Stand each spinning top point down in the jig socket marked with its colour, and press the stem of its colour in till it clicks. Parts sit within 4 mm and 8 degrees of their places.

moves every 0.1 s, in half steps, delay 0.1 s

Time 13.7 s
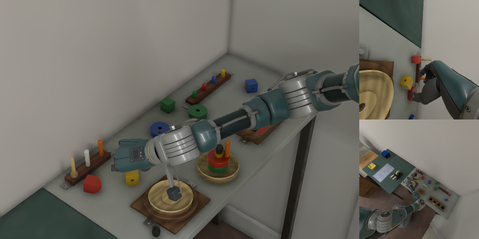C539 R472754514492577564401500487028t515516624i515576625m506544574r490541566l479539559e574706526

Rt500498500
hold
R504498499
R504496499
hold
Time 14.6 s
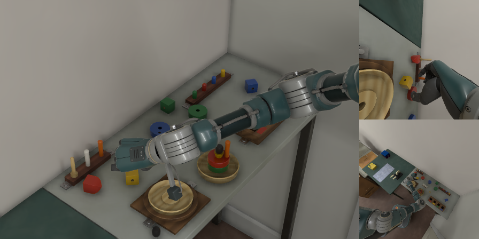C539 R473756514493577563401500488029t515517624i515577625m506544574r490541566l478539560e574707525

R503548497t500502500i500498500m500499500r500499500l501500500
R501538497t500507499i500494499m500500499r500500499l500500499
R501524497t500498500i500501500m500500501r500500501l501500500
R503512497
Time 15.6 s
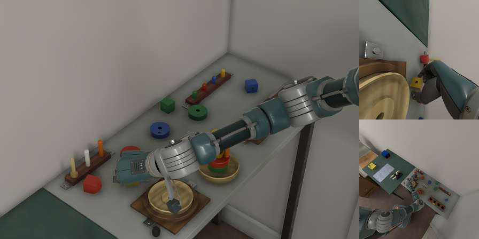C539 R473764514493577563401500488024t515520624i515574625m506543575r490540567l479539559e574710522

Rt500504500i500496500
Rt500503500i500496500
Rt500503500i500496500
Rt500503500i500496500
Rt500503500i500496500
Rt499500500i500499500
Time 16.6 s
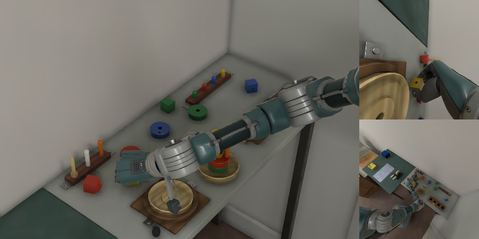C539 R473764514493577563401500488016t515525624i515567625m506544572r490540564l479539557e574710522

R501494497t501511498i501489497m500500497r500500497l501500498
R501484497m500500497r500500497l501501498
R505468502498504501500m500500497r500500497l501501498
R514450508492512501500m500500497r500500497l500500498
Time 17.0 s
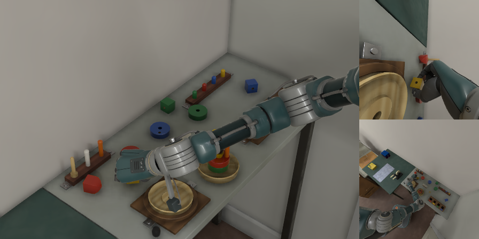C539 R473760515494578563400500490015t515525624i515567625m506544568r490540561l479540554e575709523

R523438515485522499500
R530434523482530498500m500500497r500501497l500500498
R536444527481532501500e512480525
R541460529479532502500m500500497l500501498
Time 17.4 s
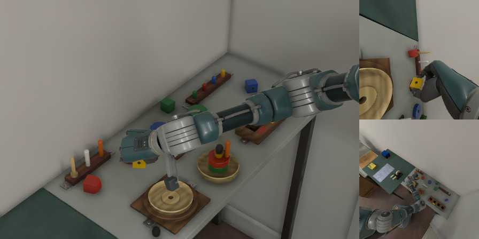C539 R479749519504584554400500507015t515525624i515567625m506544565r490541558l479540553e577705528

R544476530480532503500
R544488530480534503500m500501498r499501499l500501499
R544494530481534505500
R544496530479532506500
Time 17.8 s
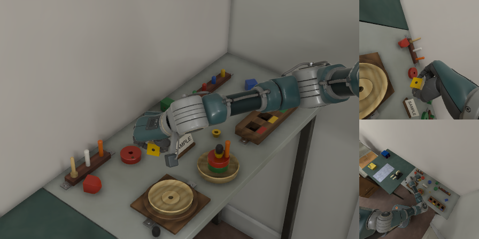C539 R489746525512592536406500533016t515525624i515567625m506545563r490542557l478541551e583704532

R545496532481532507500r500501499l500501500
R545496532482532509500
R545498532483532511500
R546498531483532511500
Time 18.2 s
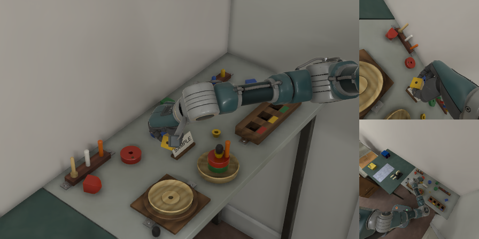C539 R497746531513597522414499551016t515525624i515567625m506545563r490543556l478542551e592703535

R546498530483532511500
R546498530483532513500
R546498530484532515500
R548498531487532516500
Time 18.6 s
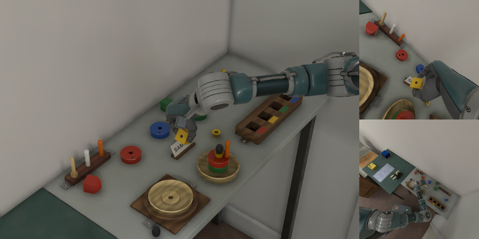C539 R506746537507600507428500570016t515525624i515567625m506545563r490543556l478542551e603700538

R548498529487532516500e555474515
R548498529487532516500
R548498529488532518500
R547498527489532517500
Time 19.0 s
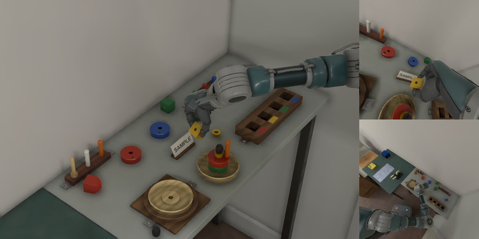C539 R516746544495600497446500584016t515525624i515567625m506545563r490543556l478542551e614695540

R547498527490532519500
R547498527492532518500
R549500526493532520500
R547500527495532519500
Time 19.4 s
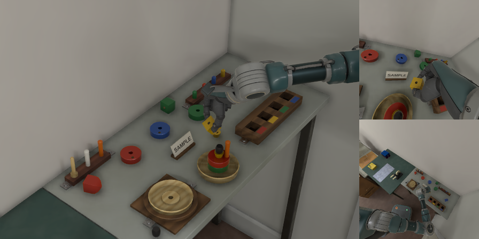C539 R526746550479597493470500595016t515525624i515567625m506545563r490543556l478542551e626692539

R547500527495532521500
R547500527497532520500e556518468
R548500524497532520500e557520463
R548500524500532522500e552524456
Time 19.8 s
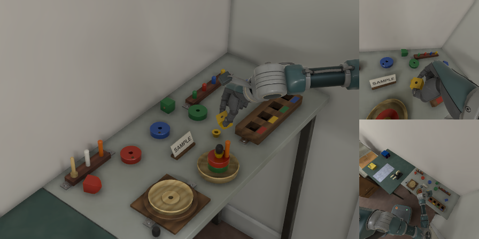C539 R535746556463593497493500600016t515525624i515567625m506545563r490543556l478542551e637696533

R548500524500532522500e550528451
R548500524502532521500e544532449
R546500525502532521500e539532446
R546502525504534522500e534532444
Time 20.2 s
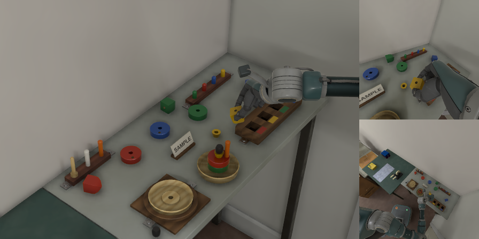C539 R543746562451587506513500599016t515525624i515567625m506545563r490543556l478542551e646702522

R546502525506534521500
R546502525506532521500t500511498
R545502523508532521500
R545502523510532520500
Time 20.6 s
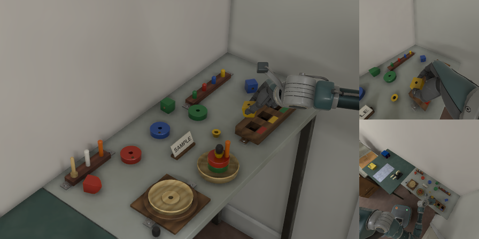C539 R553746568442578522536500593016t515525624i515567625m506545563r490543556l478542551e652709510

R543502522510532520500e507532446
R541504523510532520500e500530451
R535510519510530515500e492532452
R524516512509524513500e485530456
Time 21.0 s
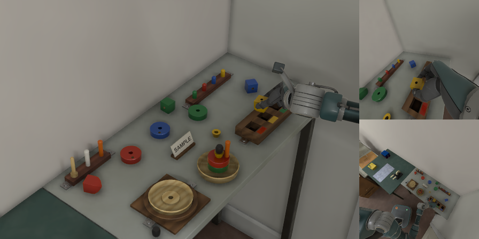C539 R561747573439568540556500583016t515525624i515567625m506545563r490543556l478542551e652715499

R514516508507516508500e487524471
R508512503504510505500e492514484
hold
hold
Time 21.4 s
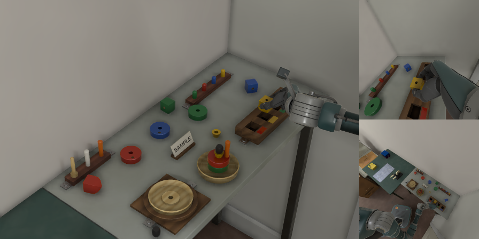C539 R563750575440564548562500578016t515525624i515567625m506545563r490543556l478542551e650719494

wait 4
R497500497
hold
hold
hold
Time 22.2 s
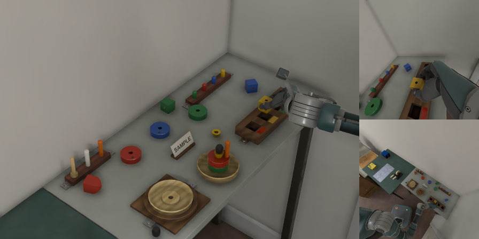C539 R563750575440564548562500578016t515525624i515567625m506545563r490543556l478542551e650719494

R502512499500498506500
R503526501501496513500
R503532501
R502528499500498504500
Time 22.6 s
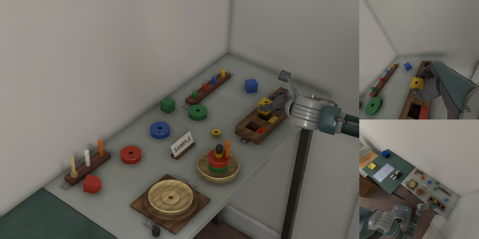C539 R563754575436561547561503579016t515525624i515567625m506545563r490543556l478542551e650719492

R499522498
R499520498e498502501
R499514498e497502503
R500510500e497500503
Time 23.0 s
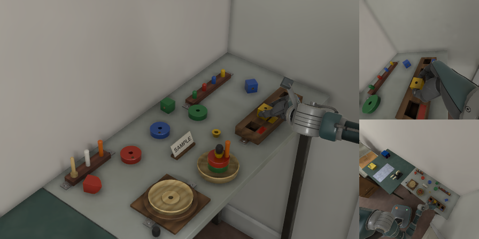C539 R563758575435561546560504580016t515526624i515567625m506545563r490543556l478542551e650720491

R499504498
R499502498
hold
hold
